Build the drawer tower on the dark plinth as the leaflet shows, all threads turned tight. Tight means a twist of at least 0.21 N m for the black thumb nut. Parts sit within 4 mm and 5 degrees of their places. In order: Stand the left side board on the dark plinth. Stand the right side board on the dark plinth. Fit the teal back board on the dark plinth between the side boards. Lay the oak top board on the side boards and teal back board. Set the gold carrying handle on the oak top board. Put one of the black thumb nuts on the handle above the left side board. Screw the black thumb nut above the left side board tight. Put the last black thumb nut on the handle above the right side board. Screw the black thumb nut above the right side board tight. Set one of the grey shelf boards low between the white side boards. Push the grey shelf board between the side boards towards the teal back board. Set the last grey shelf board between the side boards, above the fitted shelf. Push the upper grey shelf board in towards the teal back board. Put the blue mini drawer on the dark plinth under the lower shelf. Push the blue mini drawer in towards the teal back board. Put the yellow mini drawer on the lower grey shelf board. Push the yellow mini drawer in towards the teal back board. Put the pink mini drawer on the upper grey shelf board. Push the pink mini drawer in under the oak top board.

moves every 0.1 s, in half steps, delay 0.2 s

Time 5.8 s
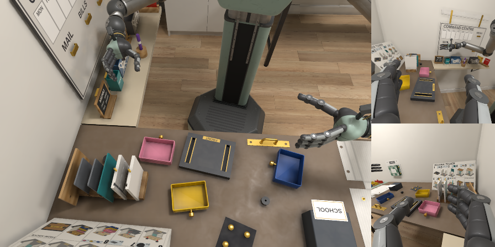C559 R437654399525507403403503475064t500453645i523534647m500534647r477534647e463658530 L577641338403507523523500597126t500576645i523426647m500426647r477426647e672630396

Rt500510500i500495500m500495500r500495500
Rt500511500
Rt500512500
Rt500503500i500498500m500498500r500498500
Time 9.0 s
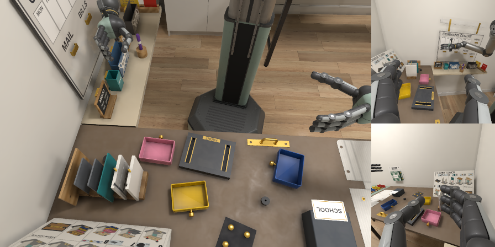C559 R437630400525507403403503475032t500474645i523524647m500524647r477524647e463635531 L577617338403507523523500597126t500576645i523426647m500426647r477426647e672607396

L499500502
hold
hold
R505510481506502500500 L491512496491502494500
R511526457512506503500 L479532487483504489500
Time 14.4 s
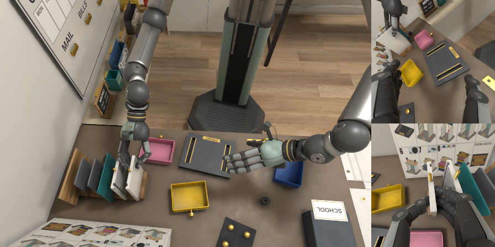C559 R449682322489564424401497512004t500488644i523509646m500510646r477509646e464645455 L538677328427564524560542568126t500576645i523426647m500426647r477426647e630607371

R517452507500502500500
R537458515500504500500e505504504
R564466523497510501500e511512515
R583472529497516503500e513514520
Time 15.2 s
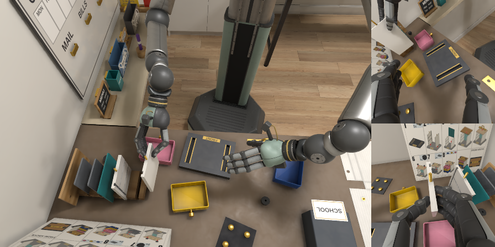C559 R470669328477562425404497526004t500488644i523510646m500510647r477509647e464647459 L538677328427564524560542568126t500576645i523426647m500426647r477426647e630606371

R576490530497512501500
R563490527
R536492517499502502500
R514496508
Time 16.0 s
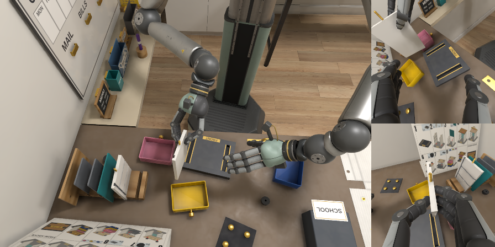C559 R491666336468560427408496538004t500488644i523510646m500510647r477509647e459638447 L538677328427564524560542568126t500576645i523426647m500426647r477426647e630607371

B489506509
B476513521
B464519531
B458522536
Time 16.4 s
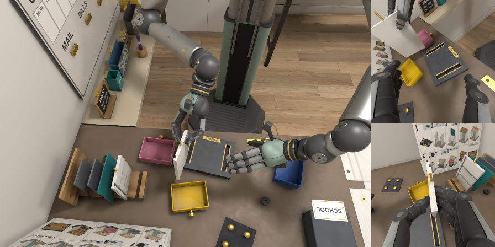C559 R495667336469560426407497536004t500488644i523509646m500510647r477509647e464638448 L542678329427565523559542569126t500576645i523426647m500426647r477426647e637607377

B460521534
B470516526
B485508513
hold
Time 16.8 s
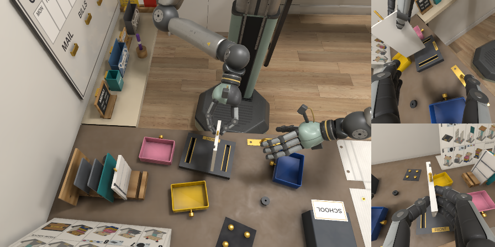C559 R527665346476559423404496526004t500488644i523510646m500510647r477509647e481638452 L574676344425564515551543574126t500576645i523426647m500426647r477426647e660607399

hold
hold
R507492509498500499500t500523488m500487494r500486494
hold
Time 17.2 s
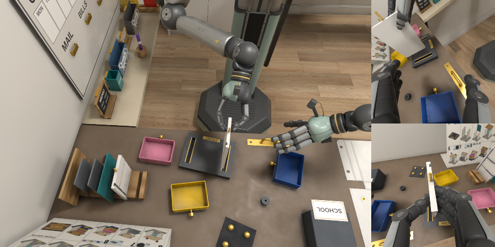C559 R527667345478560423403497526004t500488644i523510646m500510647r477509647e481639453 L574678344425565514551542575126t500576645i523426647m500426647r477426647e660606399

hold
hold
hold
hold
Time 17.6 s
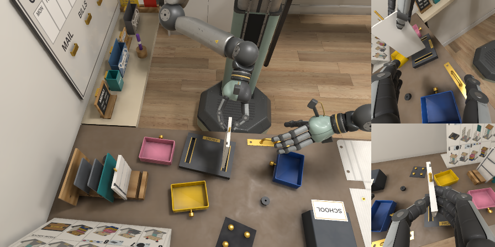C559 R529665347478559423403497525004t500488644i523510646m500510646r477509647e481639452 L577677345425564514550543575126t500576645i523426647m500426647r477426647e661607400

R514516508500502500500
R530534516497504501500
R529538514497504501500
R519530507497504501500
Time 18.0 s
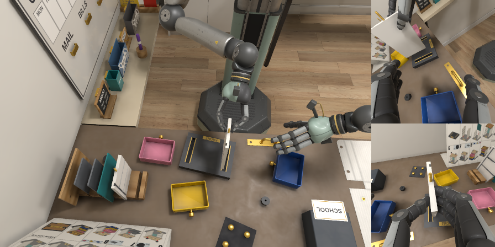C559 R529668347477560423404497526004t500488644i523510646m500510646r477509647e482639452 L576677345425565514551542575126t500576645i523426647m500426647r477426647e661607400

R507518505
R501504503
hold
hold
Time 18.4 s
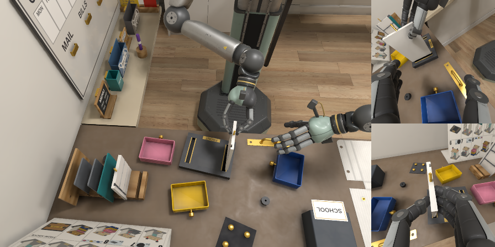C559 R533675348475559423404497529004t500488644i523510646m500510646r477509647e486639449 L576677345425564514550542575126t500576645i523426647m500426647r477426647e661607400

hold
hold
hold
R499500502500502500500
R499504502502504501500
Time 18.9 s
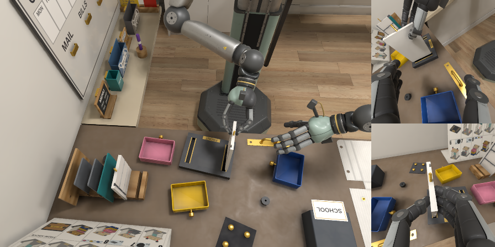C559 R533675348475559423404497529004t500488644i523510646m500510646r477509647e486639449 L576677345425564514550542575126t500576645i523426647m500426647r477426647e661607400

R499506502501506503500
R497508501
R500508500499504502500
R500508504
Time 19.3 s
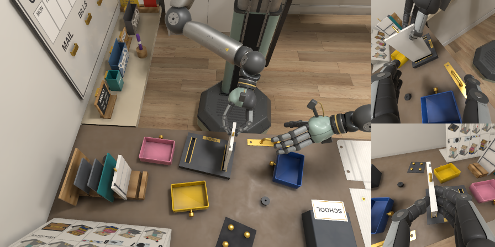C559 R533677348472559424405495532004t500488644i523510646m500510646r477509647e488639448 L576677345425564514550542575126t500576645i523426647m500426647r477426647e661607400

R500508504
R500506506503500499500
R500502506
R499500502505500498500
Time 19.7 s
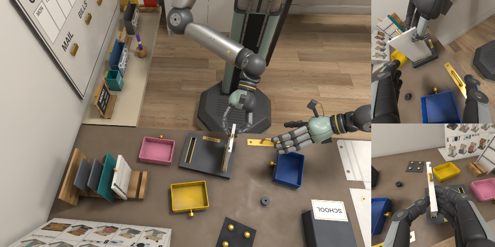C559 R533679348471560425406495533004t500488644i523510646m500510646r477509647e489639448 L576677345425564514550542575126t500576645i523426647m500426647r477426647e661607400

R498500495507500498500
R498500493507500498500
R500502496505500498500
R498506499503500499500e505504504
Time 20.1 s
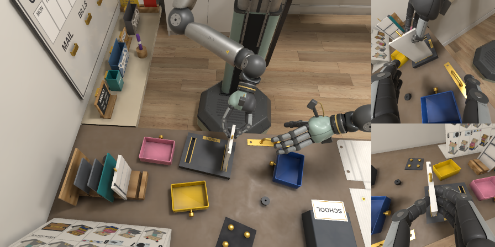C559 R533680347471563428406494533004t500488644i523510646m500510646r477509647e490640449 L576677345425564514550542575126t500576645i523426647m500426647r477426647e661607400

R499510504
R499510504
R499508502t500522489r500486493
R499508502
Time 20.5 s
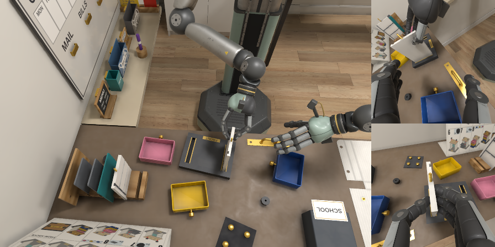C559 R533682346472564429406494533004t500488644i523510646m500510646r477509647e491641450 L576677345425564514550542575126t500576645i523426647m500426647r477426647e661606400

R499508502
R499498502
hold
hold
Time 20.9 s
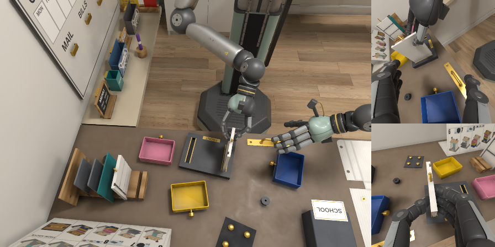C559 R533682346472564429406494532004t500488644i523509646m500509646r477509646e491642450 L576677345425564514550543575126t500576645i523426647m500426647r477426647e661606400

hold
R499498504
hold
Rt500516493i500491497m500491496r500490496 L503496508
Rt500505498i500497499m500497499r500497499 L516488524499498502500
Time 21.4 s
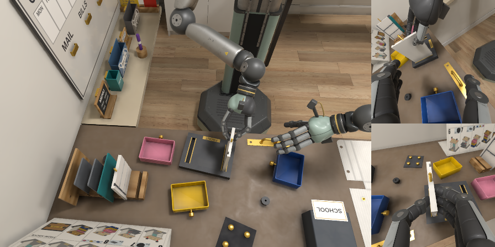C559 R533682346472564429406494532004t500488644i523509646m500509646r477509646e491642450 L576677345425564514550542575126t500576645i523426647m500426647r477426647e661606400

Rt500499500i500501500m500501500r500501500 L531480540500496504500
R501498503 L545472554500496504500
Ri500501500m500501500r500501500 L549470560500496506500
Rt500499500 L547472561502496507500
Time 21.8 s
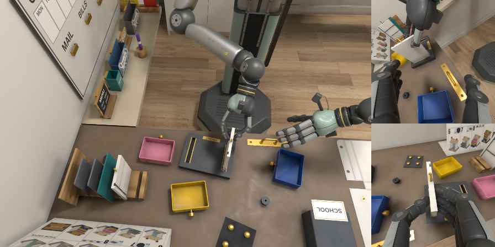C559 R533682346472564429406494532007t500486645i523511647m500511647r477511647e491642450 L582674352423563512548543576126t500576645i523426647m500426647r477426647e674609407

R500494506t500497500i500503500m500503500r500503500 L542474557502496507500
R504484517t500492500i500508500m500508500r500509500 L535476548502496507500
R510474530t500489500i500511500m500511500r500511500 L526482538502496505500
R514464542i500510500m500510500r500510500 L514490525
